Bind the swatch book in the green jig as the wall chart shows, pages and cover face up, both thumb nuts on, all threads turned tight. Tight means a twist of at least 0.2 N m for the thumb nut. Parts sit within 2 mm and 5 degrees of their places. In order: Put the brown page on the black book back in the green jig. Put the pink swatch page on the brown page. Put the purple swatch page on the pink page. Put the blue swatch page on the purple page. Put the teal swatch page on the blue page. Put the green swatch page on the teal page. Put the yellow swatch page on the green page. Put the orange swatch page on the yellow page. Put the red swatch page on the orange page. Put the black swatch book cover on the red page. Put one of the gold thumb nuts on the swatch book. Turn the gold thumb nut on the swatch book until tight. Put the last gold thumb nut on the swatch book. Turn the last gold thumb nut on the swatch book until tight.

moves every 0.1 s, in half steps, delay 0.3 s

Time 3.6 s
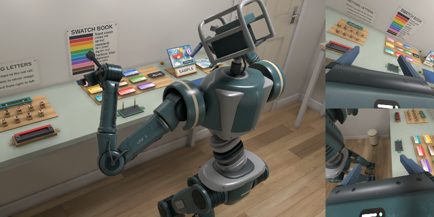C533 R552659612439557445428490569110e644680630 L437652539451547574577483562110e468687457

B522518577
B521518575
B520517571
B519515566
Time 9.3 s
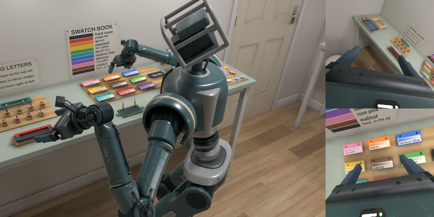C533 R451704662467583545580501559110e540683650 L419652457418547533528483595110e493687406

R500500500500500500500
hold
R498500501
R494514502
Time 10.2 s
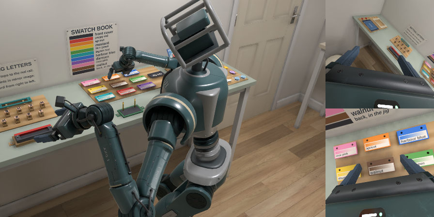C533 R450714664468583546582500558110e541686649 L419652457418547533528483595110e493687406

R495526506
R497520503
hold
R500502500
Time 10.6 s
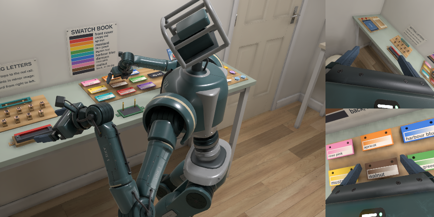C533 R448722665468583546582500558110e540688648 L419652457418547533528483595110e493687406

R500500500500500500476
hold
hold
hold
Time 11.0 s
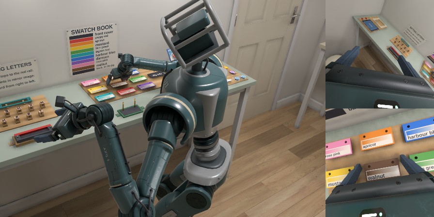C533 R448724666468583546582500558109e540689647 L419652457418547533528483595110e493687406

hold
hold
R500480500
R502456499
R503434495
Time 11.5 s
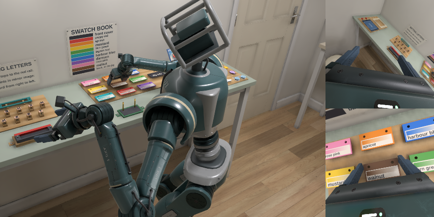C533 R448724666468583546582500558099e540689647 L419652457418547533528483595110e493687406

R504424486500502500500
R515436460
R526454431
R532474416e502482508
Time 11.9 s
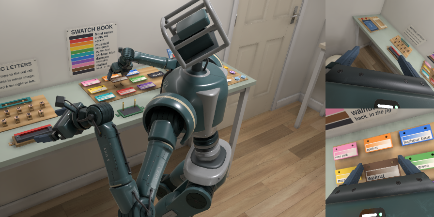C533 R448715665467583546582500558099e539686648 L419652457418547533528483595110e493687406

R536490409e502468514
R538498408500502500500e495466512
R538500406e485468507
R537500404497502499500e473468502
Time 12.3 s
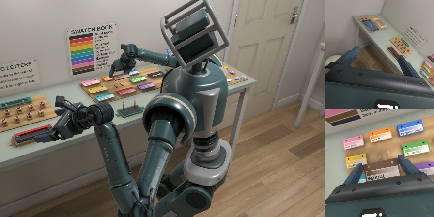C533 R454704649468583546582500557099e538683650 L419652457418547533528483595110e493687406

R537500404e464466499
R538500406e453466492
R537498404e443466486
R535498405e435468479
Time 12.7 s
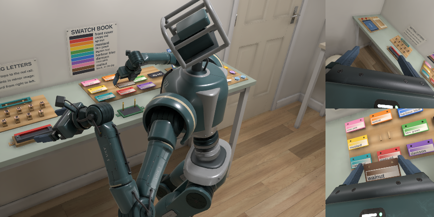C533 R462704628468583547583500556099e535676651 L419652457418547533528483595110e493687406

R534502409498502501500e430466472
R530512423e436464470
R525520440e447472471
R515526462499500498500e463482476
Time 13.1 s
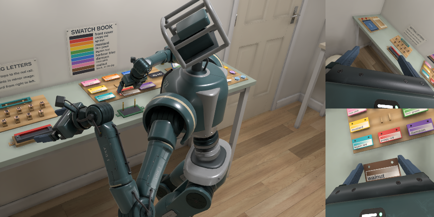C533 R470703607469583547583500556099e523669649 L419652457418547533528483595110e493687406

R507528481e482490491
R502516493e492490496
Re501498502
R500500500
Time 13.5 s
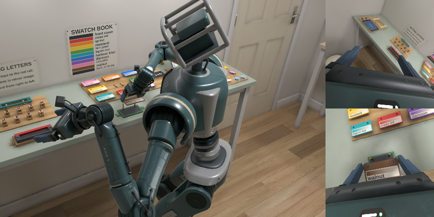C533 R474708596469583547583500555099e512663643 L419652457418547533528483595110e493687406

hold
R499502503
R493504511e507484508
R487508519e509470510
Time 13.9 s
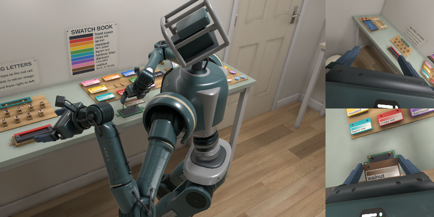C533 R475709596469583547583500555099e511662643 L419652457418547533528483595110e493687406

R484510524e515470514
R485508526e517472514
R488508521e512478511
R492506513e511492507
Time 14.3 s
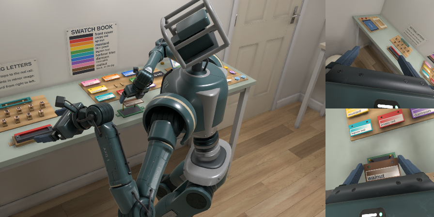C533 R473710599469583547583500555099e512659644 L419652457418547533528483595110e493687406

R496502508
R499500503
hold
hold
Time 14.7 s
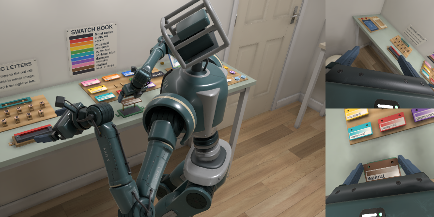C533 R470712603469583547583500555099e515655646 L419652457418547533528483595110e493687405

R500502500
R500504500
R500506500
R499508498
R500510500
R500510500
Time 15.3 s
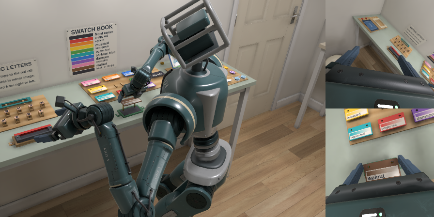C533 R470712603469583547583500555099e515655646 L419652457418547533528483595110e493687405

R500510500
R500512500
R500512500
R500510500
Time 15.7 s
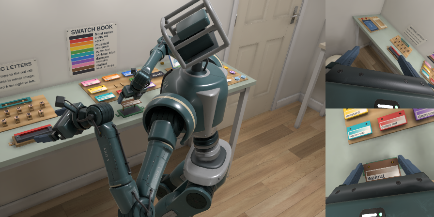C533 R470714603469583547583500555099e515656646 L419652457418547533528483595110e493687405

R500510500
R500510500
R500510500
R500510500
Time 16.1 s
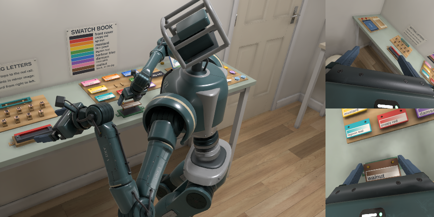C533 R470717603469583547583500555099e515658646 L419652457418547533528483595110e493687405

R500510500
R500510500
R500510500
R500510500
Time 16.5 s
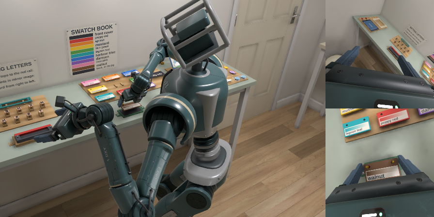C533 R470719603469583547583500555099e515659645 L419652457418547533528483595110e493687405

R500510500
R500510500
R500510500
R500510500
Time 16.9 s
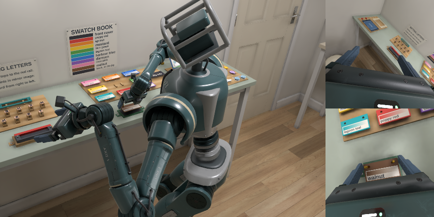C533 R470721603469583547583500555099e515660645 L419652457418547533528483595110e493687405

R500512500
R500512500
R499508498
hold
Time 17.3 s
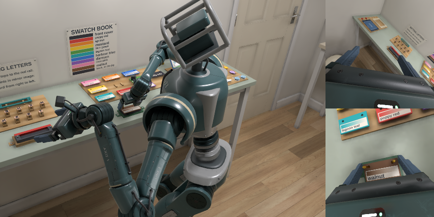C533 R470724603469583547583500555099e515661645 L419652457418547533528483595110e493687405

R500500500
hold
hold
R500500500500498500511
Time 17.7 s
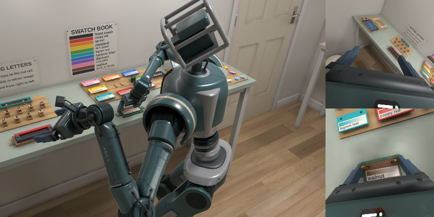C533 R470725603469583547583500555099e514662645 L419652457418547533528483595110e493687405

hold
R500500500500500500500
hold
R500488500
R500468500
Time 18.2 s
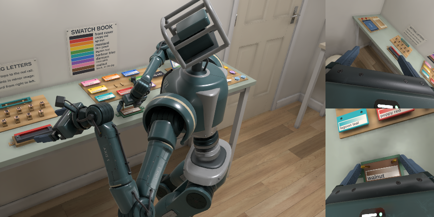C533 R470725603469583546583500556110e515662645 L419652457418547533528483595110e493687405

R499446503
R497428503e504456505
R485426517
R462438539503500501500
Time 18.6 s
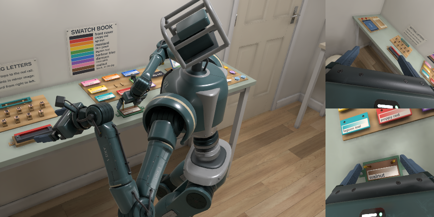C533 R470722603469583547583500556110e515661645 L419652457418547533528483595110e493687405

R442460556
R431484566503500501500
R428498571
R426502572503498501500e505494503
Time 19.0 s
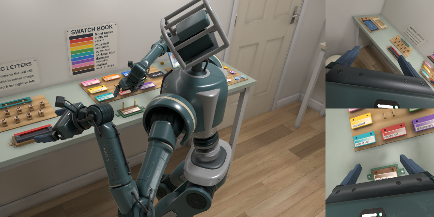C533 R466707607469582547583500556110e518652647 L419652457418547533528483595110e493687405

R426500572503498503500
R426500572
R426504572503498501500
R426502572
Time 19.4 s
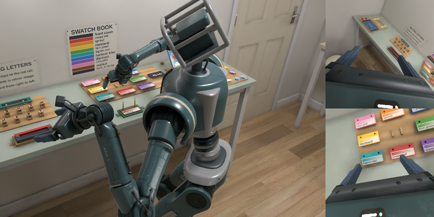C533 R450705623468582548583500556110e521651649 L419652457418547533528483595110e493687406

R428502571503500503500
R427502569503500503500
R426504570
R426504570503498501500
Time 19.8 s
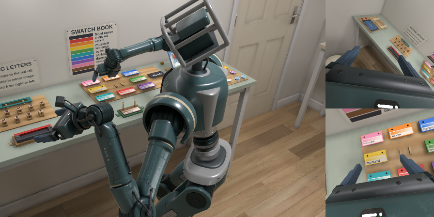C533 R434704639467581549582500557110e518651648 L419652457418547533528483595110e493687406

R434514563
R445532551
R463544535503500501500
R482544516
